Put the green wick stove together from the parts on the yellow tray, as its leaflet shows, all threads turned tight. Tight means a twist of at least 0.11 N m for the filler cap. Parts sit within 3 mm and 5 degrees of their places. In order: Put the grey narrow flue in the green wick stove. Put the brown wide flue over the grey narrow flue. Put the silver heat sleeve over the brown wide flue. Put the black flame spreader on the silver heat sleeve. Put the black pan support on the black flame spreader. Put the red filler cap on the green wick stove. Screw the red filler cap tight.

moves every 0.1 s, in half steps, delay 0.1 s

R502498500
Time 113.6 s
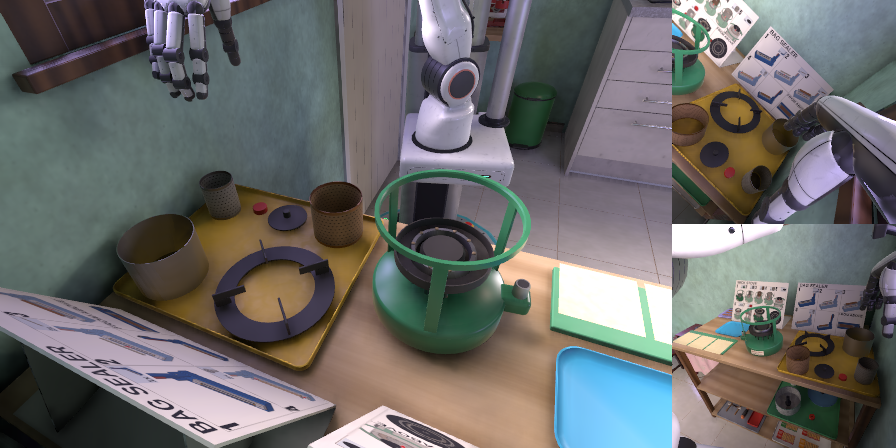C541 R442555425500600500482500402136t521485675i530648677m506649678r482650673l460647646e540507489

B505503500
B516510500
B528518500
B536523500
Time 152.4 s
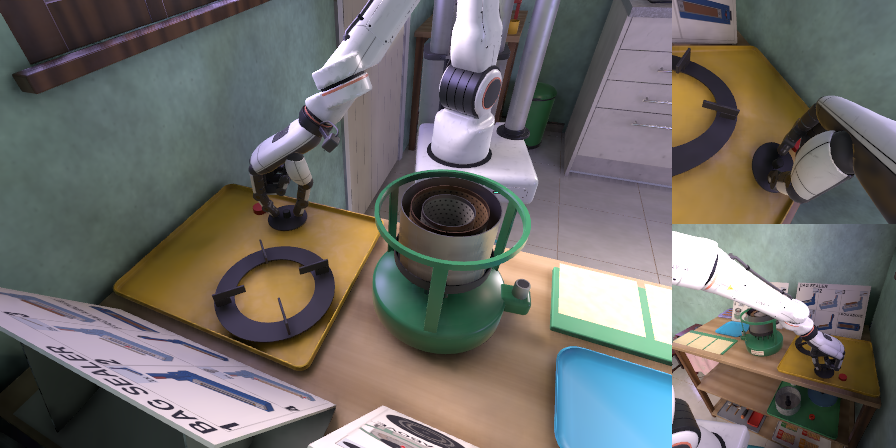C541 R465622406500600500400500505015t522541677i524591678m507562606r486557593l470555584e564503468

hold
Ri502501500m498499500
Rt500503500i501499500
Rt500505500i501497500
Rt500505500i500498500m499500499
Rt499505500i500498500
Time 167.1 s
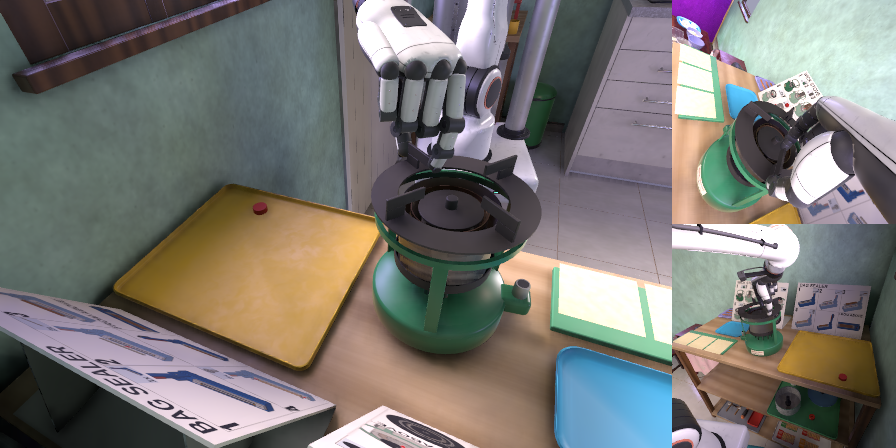C541 R525568367499598479544482412029t521533677i522602678m509563589r486560580l469559572e578502481

R502520502
R500514502
R500504502
hold
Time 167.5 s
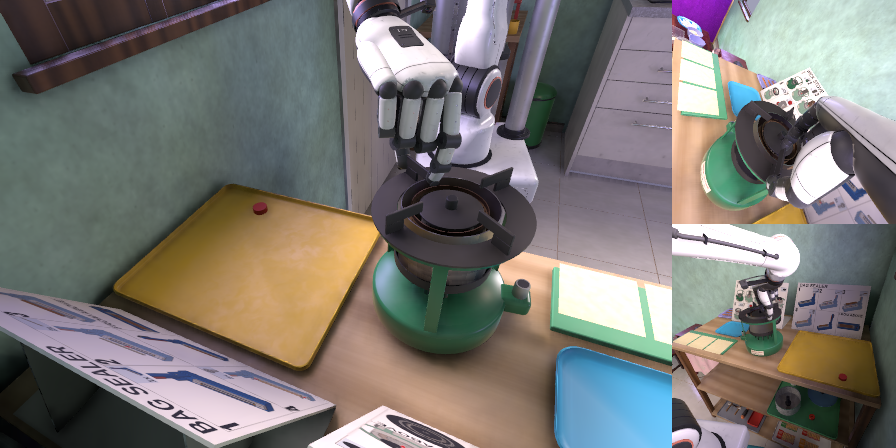C541 R525573367499598479544481412029t521533677i522602678m509563589r486560580l469559572e577502481

hold
R500500500500500500500t502512498i501488498
R500496500t500499500i500499500
R500484502i500501500
R500468502500504500500t500499500i500502500
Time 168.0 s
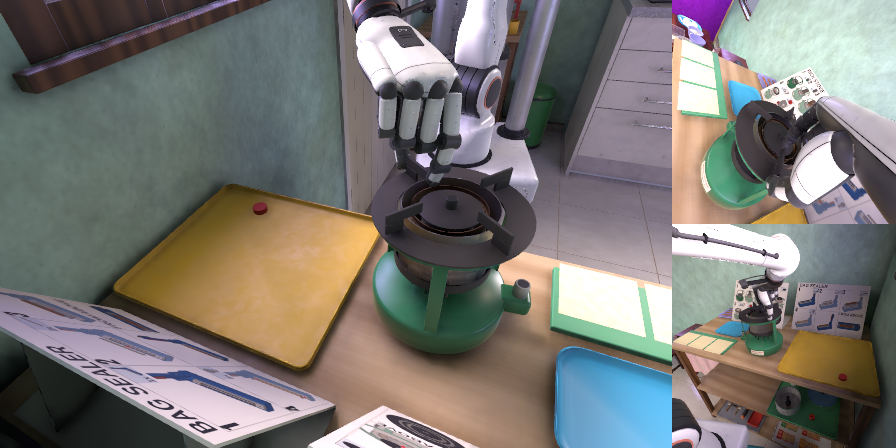C541 R525573367499598479544482412030t522532677i522603678m509563589r486560580l469559572e577502481

R492444507498514498500t500499500i500502500
R485430511497528493500t500498500i500503500
R466438524496542491500t500494500i500503500m500499506r500500504l501498504
R449462536496550491500t500495500m500498510r500498505l500498504
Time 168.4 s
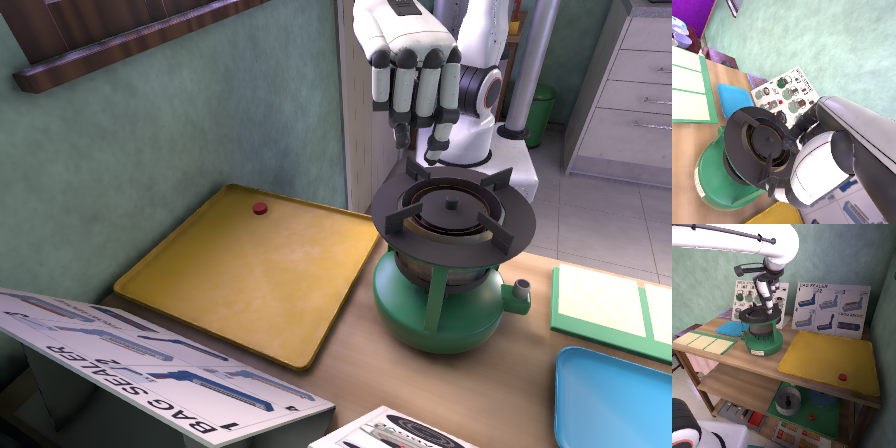C541 R524562368499598479534480408033t521530677i522606678m509563589r486560580l469559572e580502484

R440496543498552491500m500499512r501496506l501497508
R438522542498554489500m500500509r500498508l500499505
R438542540498554489500m500500506l501500505
R442548541498554491500m500500504r500501505l501500502
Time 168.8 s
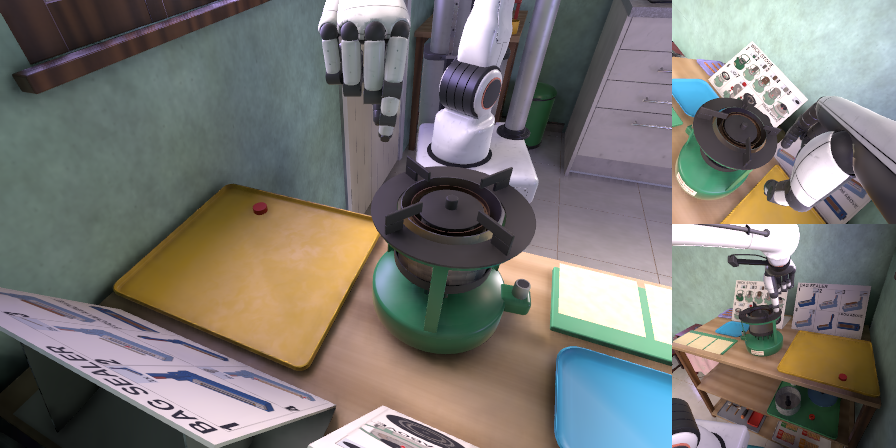C541 R511560376499597477495477403038t521525677i522608678m509562601r486557587l469556580e588504489

R444552541497556493500r500500503l501500502
R445550539497554493500r500500503l500500502
R443550539499554494500l500500502
R443552539500554492500
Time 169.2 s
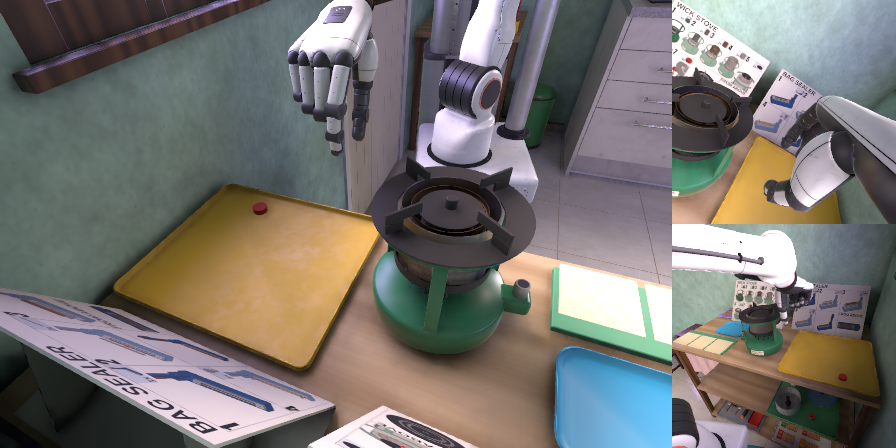C541 R499570384497597475455476414038t521525677i522608678m509562605r486557593l470556583e593505492

R447550538500554492500l501499501
R450548534499550494500
R452544533499546496500
R455542529501542496500
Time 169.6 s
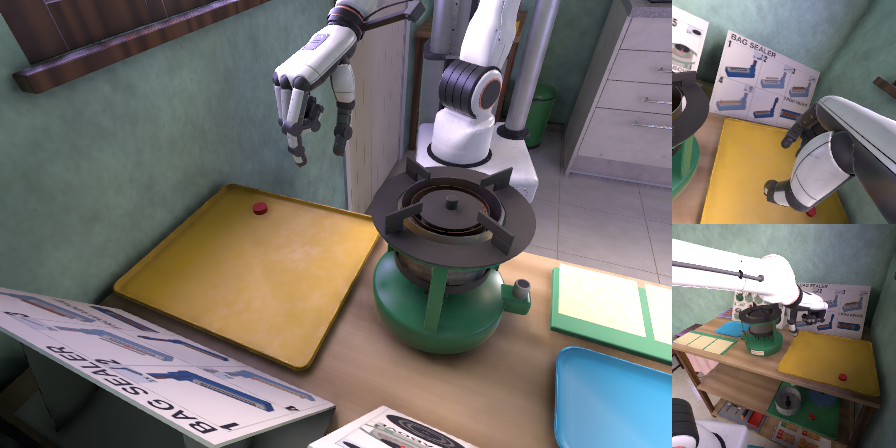C541 R487580392496597474423480439038t521525677i522608678m509562605r486557594l470556584e594505492

R457540528501542494500
R459538528501540494500
R459538530501540494500
R457540530501542494500
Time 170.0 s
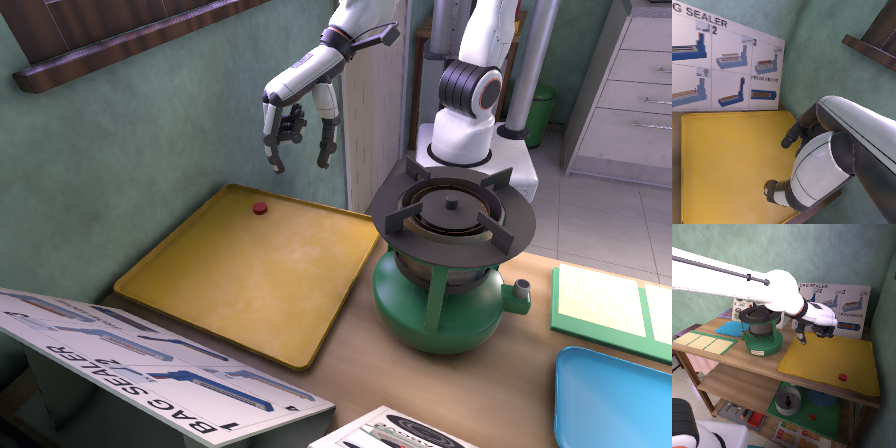C541 R478588398494596474407485465038t521525677i522608678m509562605r486557594l470555584e590504489

R453542531501546494500
R450546534499548494500
R449548536500550492500
R447552536500552492500
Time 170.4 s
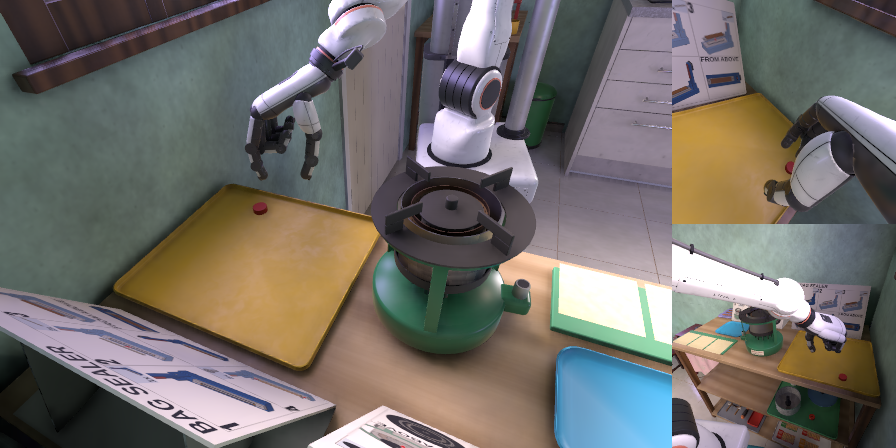C541 R467597405492596475400491498038t521525677i522608678m509562605r486557594l470555584e583503484

R447556536500554492500
R452558533502550492500
R464554523501536494500
R479544514502518498500
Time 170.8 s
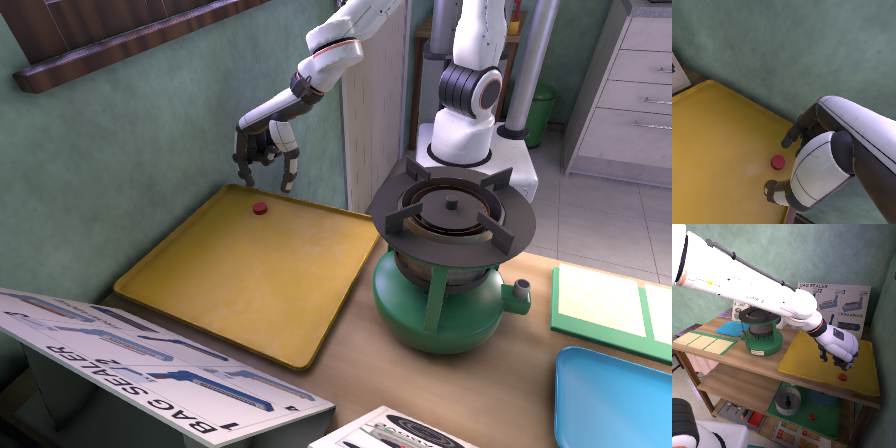C541 R456609413490597477407499536038t521525677i522608678m509562605r486557594l470555584e570502474

R492524509
R499508504
hold
hold
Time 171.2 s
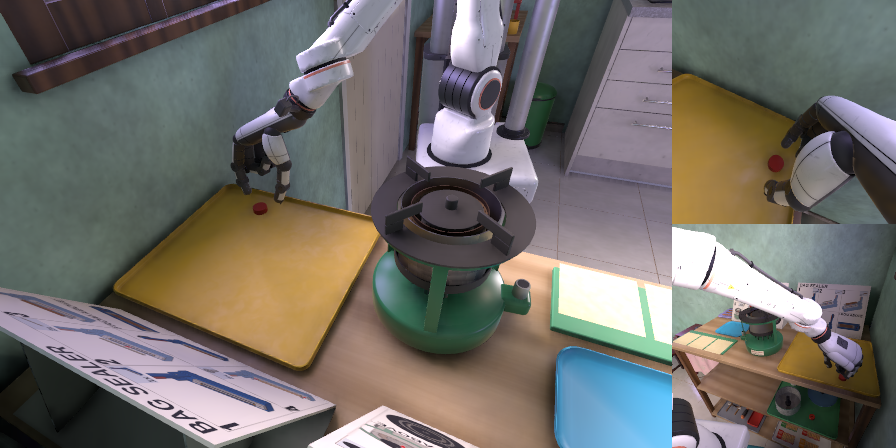C541 R453615415490597478410500543038t521525677i522608678m509562605r486557594l470555584e565503471

R493508505t500504500i500496500
R484518509t500506500i500494500
R482526508t500506500i500494500
R488528508500502500500t500505500i500494500
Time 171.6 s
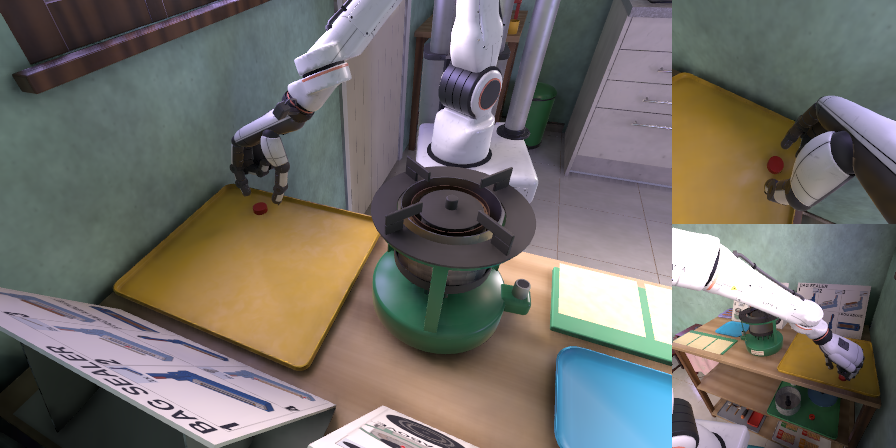C541 R451617415489597478410500543034t521528677i522605678m509562605r486557594l470555584e563503470

R495528505t500505500
R499524504t500505499i500493499r500500499
R500514500t500501500i499498500r499500500
Rt500501500r499500500
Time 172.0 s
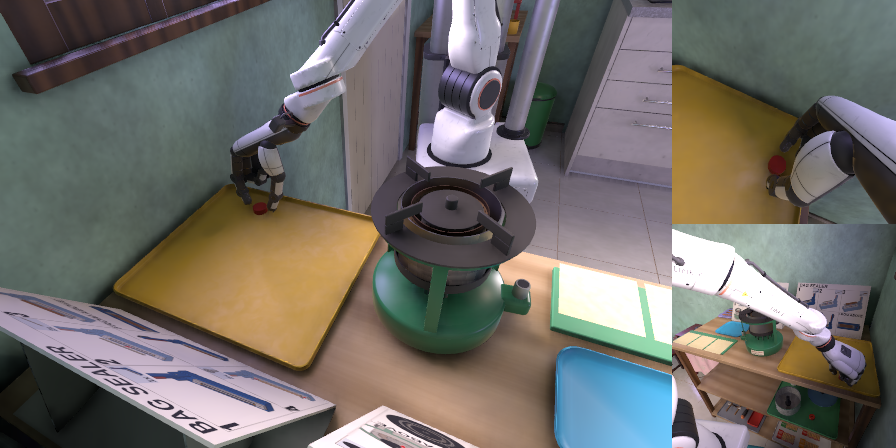C541 R449623416490597478410500544023t521535676i522597678m509562605r486557594l470555584e559504467

Rt500499500r500500501
Rr501500500
hold
R502502500
R502504502
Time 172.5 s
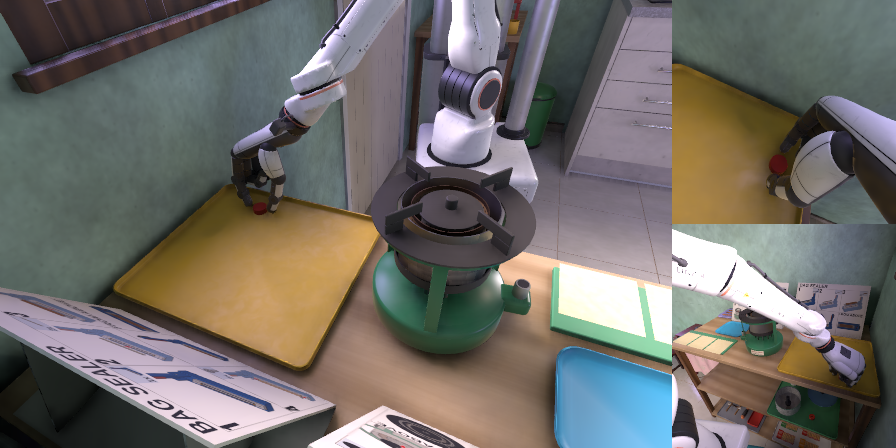C541 R449624416489597479410500544024t521534676i521598679m509562605r486557594l470555584e559504467

R500506502
R500506500
R500498500
R502498500i500500499
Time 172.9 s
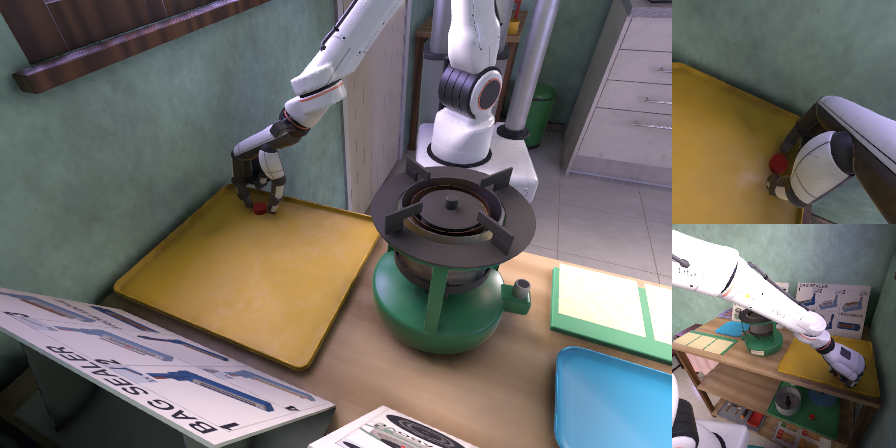C541 R449625416489597479410500544024t521534676i521598679m509562605r486557594l470555584e558504467

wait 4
Ri500501500
Rt500504500i500497500
hold
Rt500504500
Rt500503500i500497500
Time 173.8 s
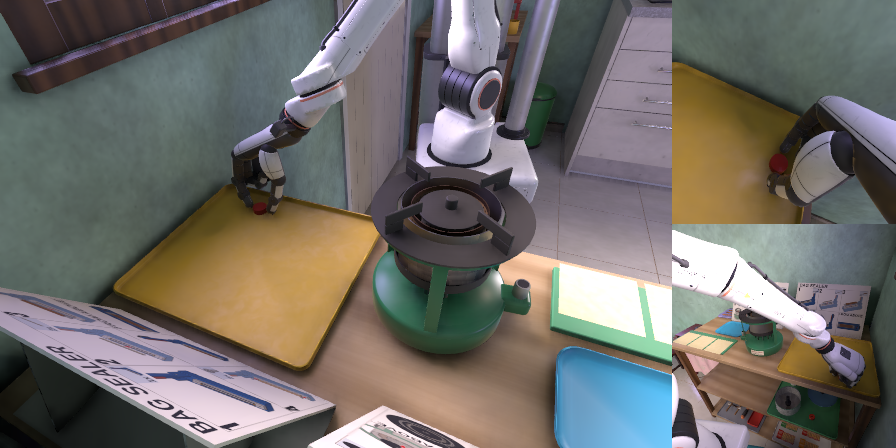C541 R449624416489597479410500544020t521538676i522596678m509561605r486557594l470555584e558504467

Rt500503500i500497500
Rt500503500
Rt500503500i500497500
Rt500503500i500497500
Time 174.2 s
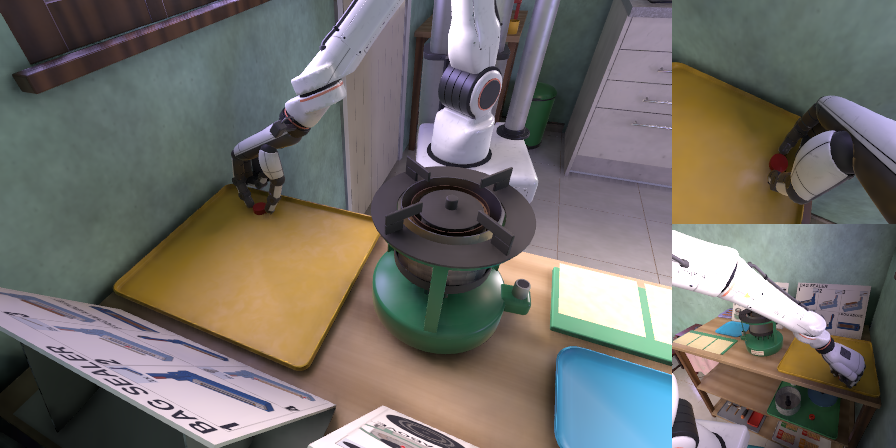C541 R449624416489597479410500544015t522541676i522593678m509561605r486557594l470555584e558504467

Rt500499500i500496500
Rt500502499i500498499
Rt500506498i500495498m500500497r499501496l500501497
Rt501510498i501493498m500500495r500500496l501500496
Rr500500496l501501496
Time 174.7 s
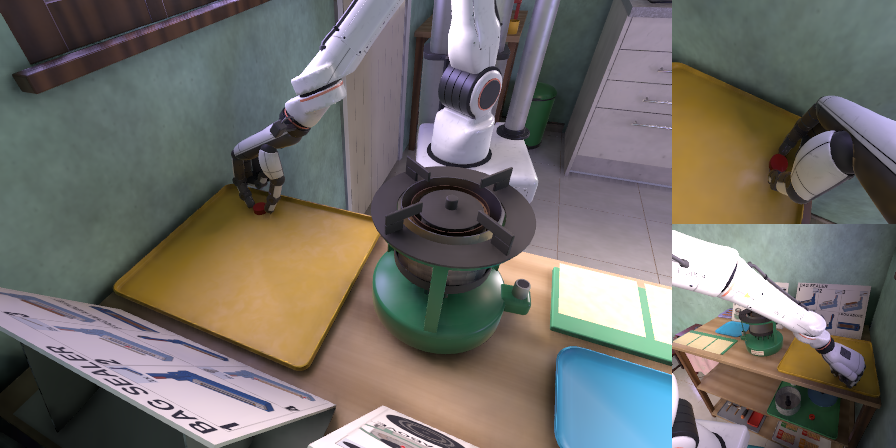C541 R449624416489597479410500544014t522542676i522592677m509562605r486557593l470556584e558504467

Rm500500495r500500496l501501496
R500500500i500492498m500500496r500500496
Rm500500496r500500496l500501497
Rm500500496r500501496l500501497
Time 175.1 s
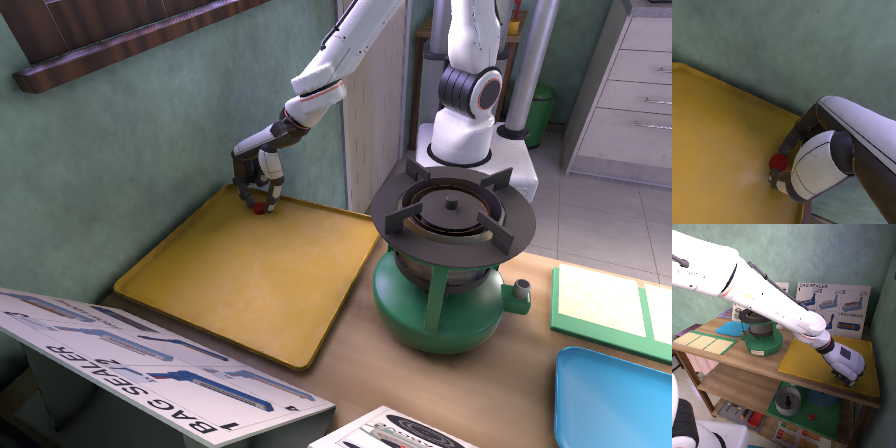C541 R449624416489597479410500544012t522543676i522592678m509562598r486557587l470557578e558504467

R502500500i501492498m500500496r500501496l500501497
Rt500508498m500500496r499501496l500501497
R502496500m500500496r499501497l500501497
R502484500e500484500
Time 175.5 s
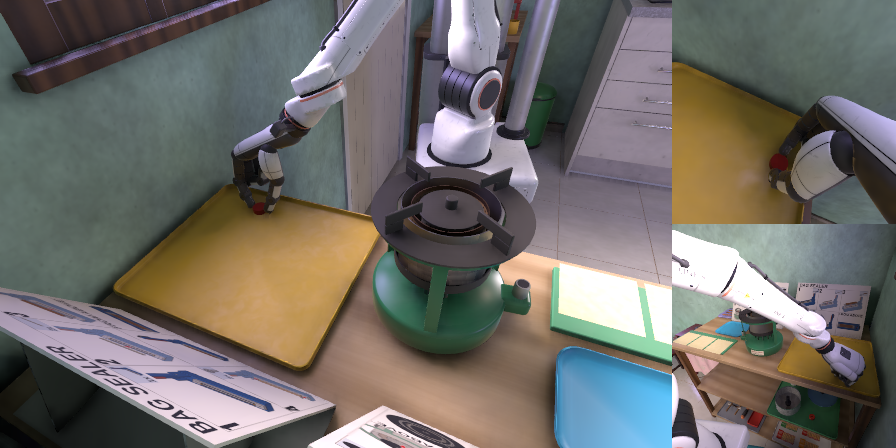C541 R449624416489597478410500544012t522543676i522591677m509562593r486558583l470558575e558504467

R500470500m500501497r500502498e498468500
R500456500e500458500
R502448502e505458503
R502446500m500501500r499502499e505458503
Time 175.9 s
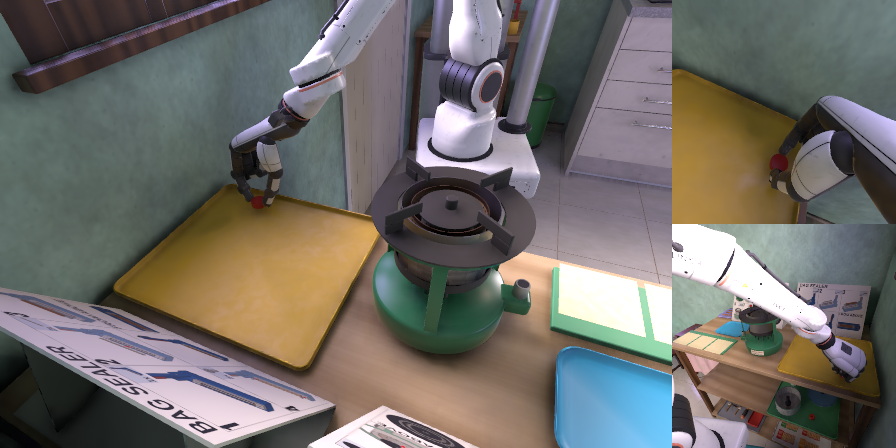C541 R449619416489597479410500544012t521543676i522591677m509563589r486560580l469559573e558499467

R500454500e500458500
R500458500e498458500
R500458500e500458500
R502460500e498460500
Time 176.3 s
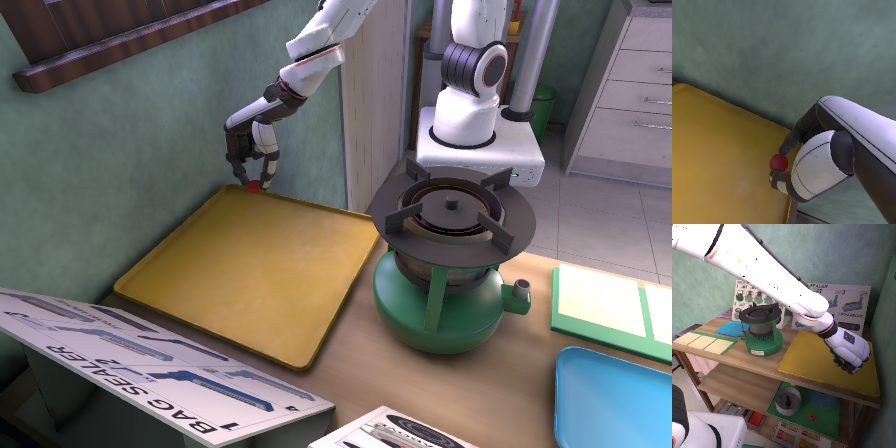C541 R449608416489597479410500544013t521543676i522591677m509564589r485561580l469559573e559489468

R502458500e500458500
R502458500e500458500
R500458500e498458500
R500466500e495458497
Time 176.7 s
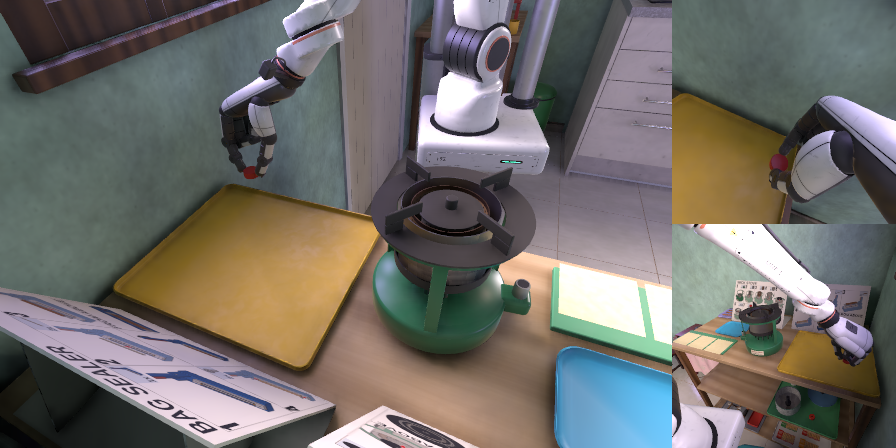C541 R449599416489597479410500544013t521543676i522591677m509564589r485561580l469559573e559481468

R502480500e493470496
R502494500
hold
hold
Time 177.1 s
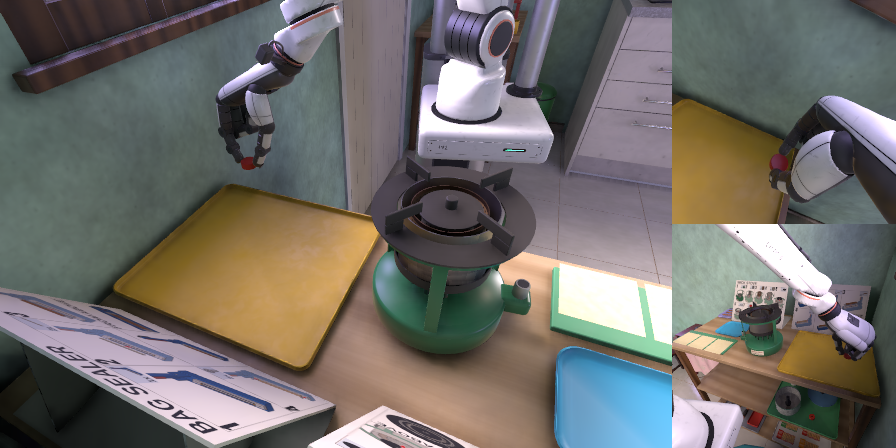C541 R449595416490597479410500544013t521543676i522591677m509564589r485561580l469559573e558474467

hold
hold
R519488488
R539476471500502500500t502508498
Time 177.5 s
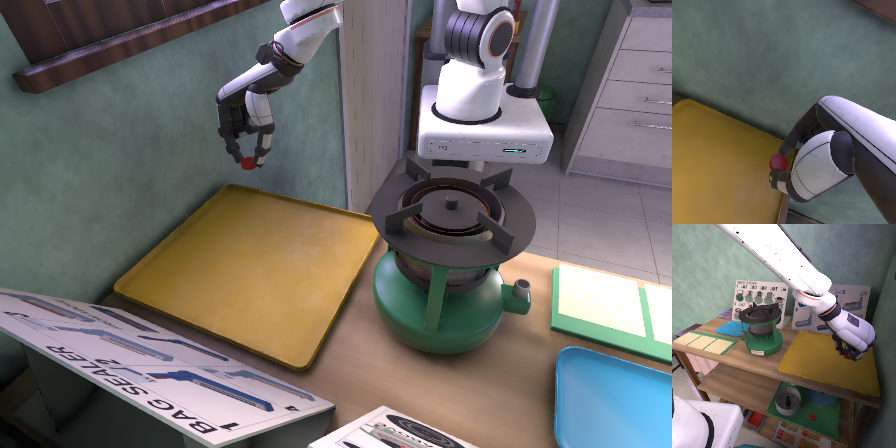C541 R449595416489597479410500544013t521543676i522591677m509564589r485561580l469559573e558474467

R563462452500508500500
R580456439500512500500
R588452431500514498500
R593448428500516498500
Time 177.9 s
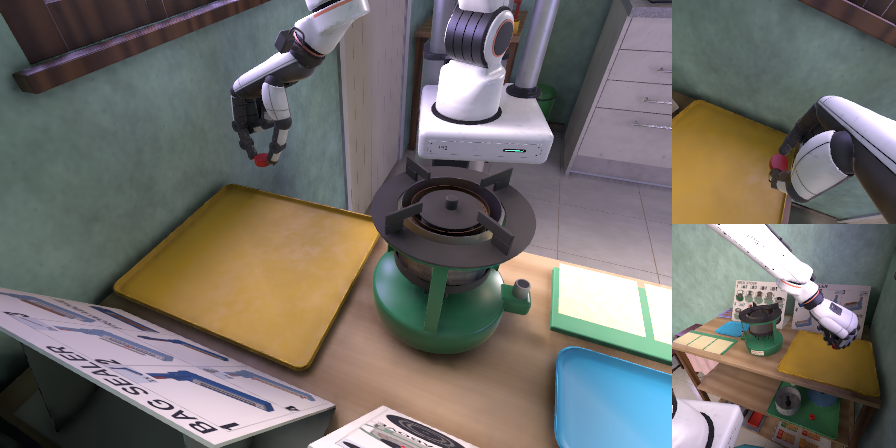C541 R461587407487597479413499549013t522543676i522591677m509564589r485561580l469559573e565473469

R593448426501516496500
R593448426499516496500
R593450428499516496500
R595448428501516496500
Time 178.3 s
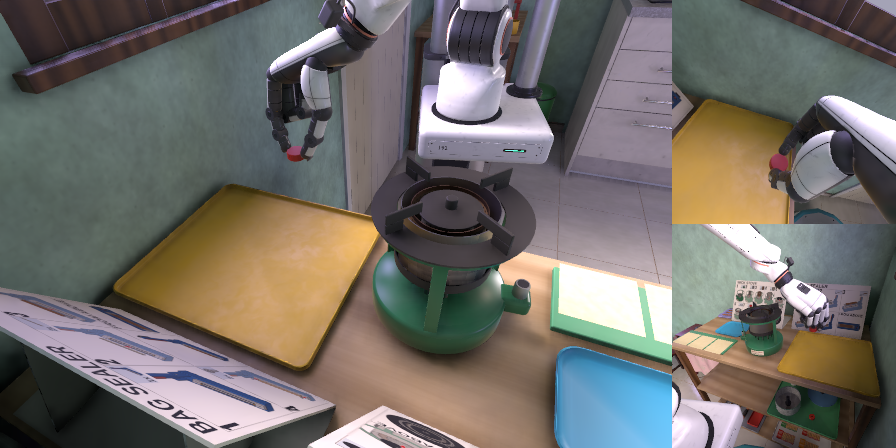C541 R483575390484597481421499561013t522543676i522591677m509564589r485561580l469559573e569473467

R595448426501516496500
R596450424499516496500
R597458428499516496500
R603464430499516496500
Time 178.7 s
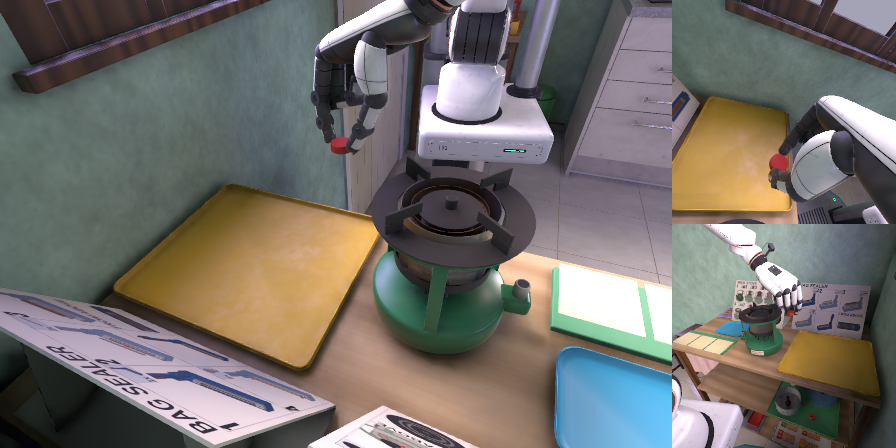C541 R501565376482597483428499570013t522543676i522591677m509564589r485561580l469559573e570474461

R606474432499516496500
R612482436498516498500
R615492440500516498500
R616496443500516498500
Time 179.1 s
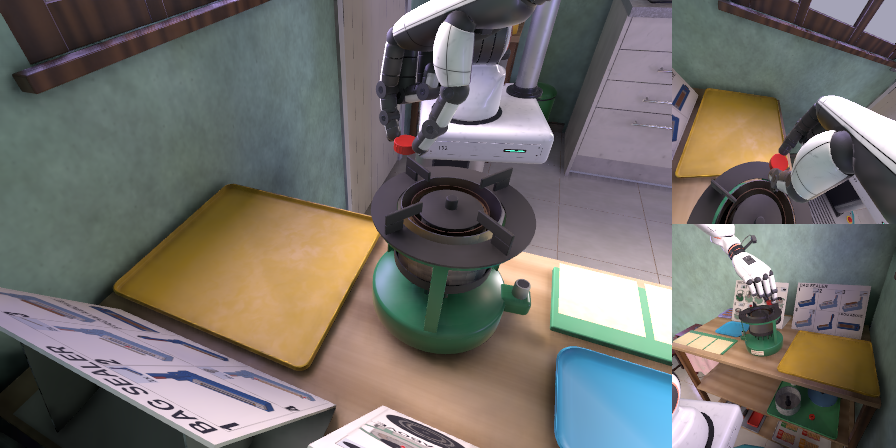C541 R524558362480597485438499578013t522543676i522591677m509564589r485561580l469559573e572477449

R616500443498516498500
R616502443498516498500
R616506445499516496500
R612514446499518496500
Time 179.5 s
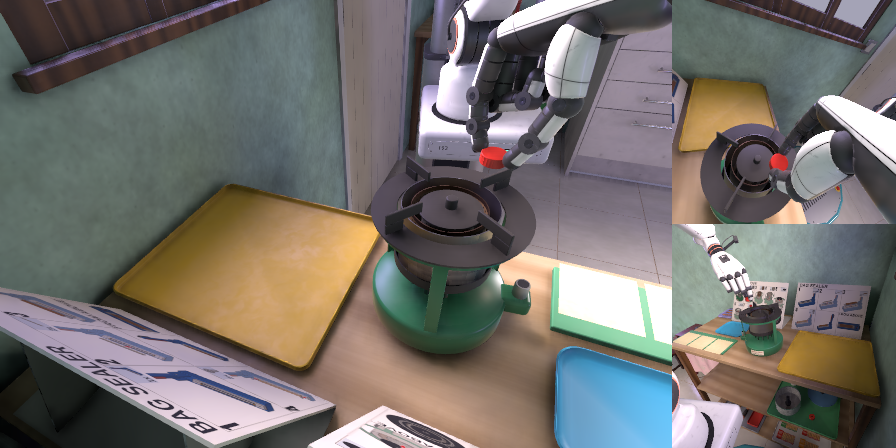C541 R552558348478597488450499586013t522543676i522591677m509564589r485561580l469559573e580487429

R600540452498524498500
R580572460498530498500
R544602475498540498500
R512618490498548498500
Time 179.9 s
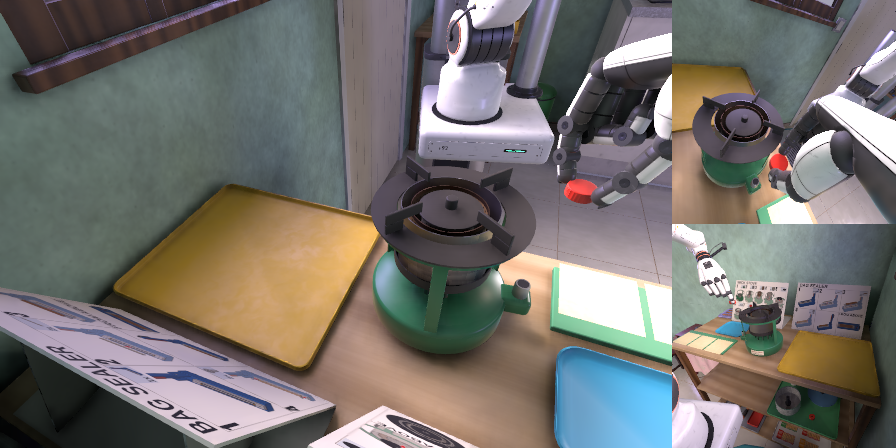C541 R570566339476597492465499594013t522543676i522591677m509564589r485561580l469559573e585498416

R490620500496548497500
R483610505496544497500
R485582505497532495500
R487556505499520496500
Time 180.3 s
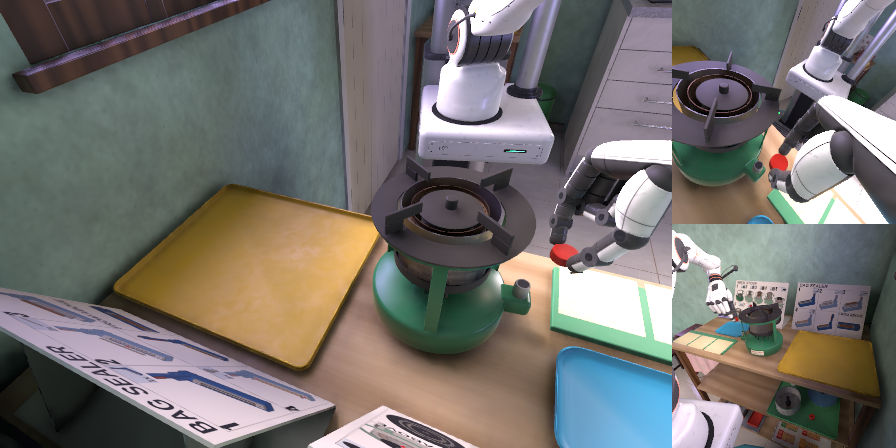C541 R571591338474597500499499600013t522543676i522591677m509564589r485561580l469559573e582511405

R493526505
R495508503498502498500
R498498502
hold
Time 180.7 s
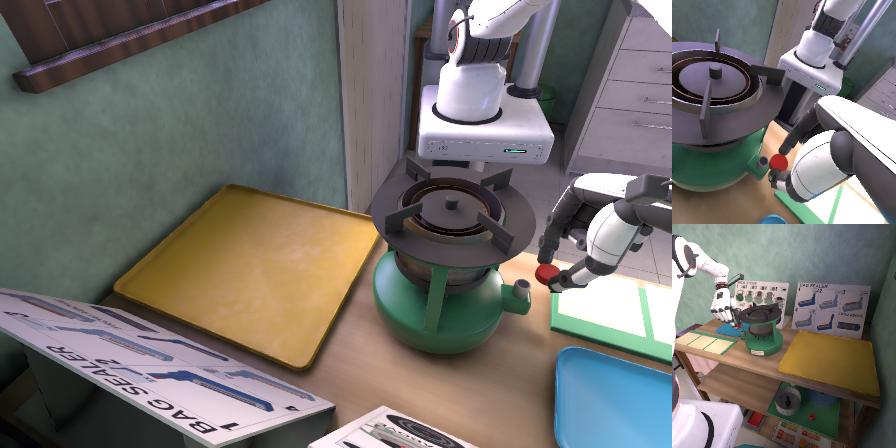C541 R569599338475597503509499600013t522543676i522591677m509564589r485561580l469559573e580514403

hold
hold
R497498504498500500500
R495498503
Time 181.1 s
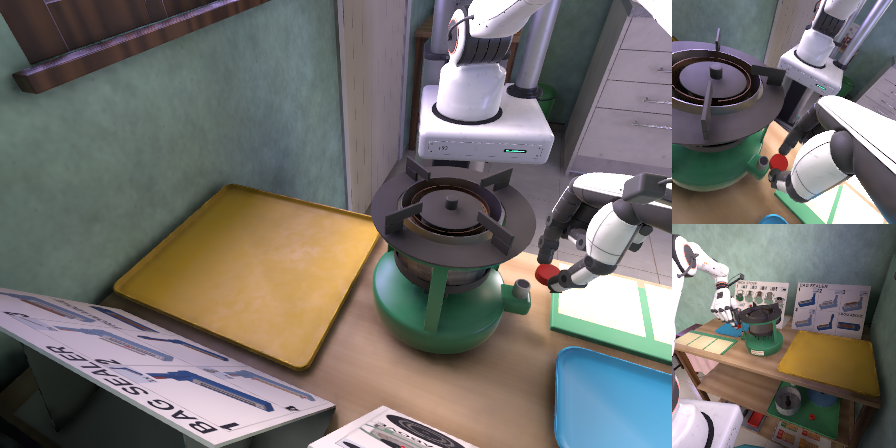C541 R569599338476597502509500600013t522543676i522591677m509564589r485561580l469559573e580513403

hold
hold
hold
R482508508504500501500
R465516511508500502500
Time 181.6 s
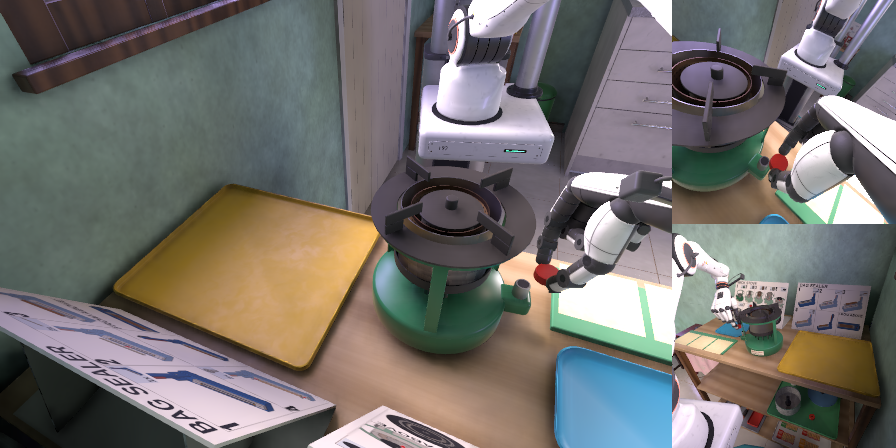C541 R569599338476597502509500600013t522543676i522591677m509564589r485561580l469559573e580513404

R467522509
R483520505504500501500t500508498
R495510505
hold
